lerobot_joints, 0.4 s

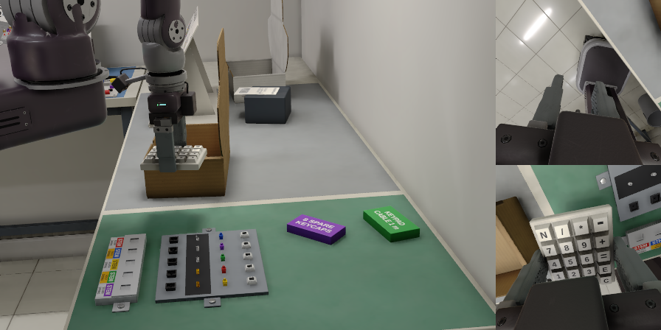R joints -16 21 40 124 6 -4 59, 279 -126 122, 0 -1 -100, -75 -66 0, 83. L joints 16 12 36 124 0 9 -16, 301 256 173, 0 0 -100, 0 -100 0, 39. Torso joints 799. Base. Camera -344 -1046 513, 61 71 -35, 74 -67 -4
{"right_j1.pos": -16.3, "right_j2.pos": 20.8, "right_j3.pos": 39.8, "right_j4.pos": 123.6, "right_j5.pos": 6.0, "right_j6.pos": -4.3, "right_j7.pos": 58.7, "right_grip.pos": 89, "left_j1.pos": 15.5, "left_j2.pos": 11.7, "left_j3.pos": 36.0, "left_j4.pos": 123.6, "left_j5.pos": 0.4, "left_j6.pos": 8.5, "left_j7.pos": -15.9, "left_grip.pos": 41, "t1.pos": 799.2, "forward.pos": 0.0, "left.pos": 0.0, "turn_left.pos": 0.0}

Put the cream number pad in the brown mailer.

{"right_j1.pos": -27.3, "right_j2.pos": 27.8, "right_j3.pos": 33.3, "right_j4.pos": 107.8, "right_j5.pos": -0.9, "right_j6.pos": 10.8, "right_j7.pos": 73.4, "right_grip.pos": 84, "left_j1.pos": 15.6, "left_j2.pos": 11.9, "left_j3.pos": 34.0, "left_j4.pos": 124.9, "left_j5.pos": 0.9, "left_j6.pos": 9.0, "left_j7.pos": -16.4, "left_grip.pos": 41, "t1.pos": 794.4, "forward.pos": 0.0, "left.pos": 0.2, "turn_left.pos": 0.0}
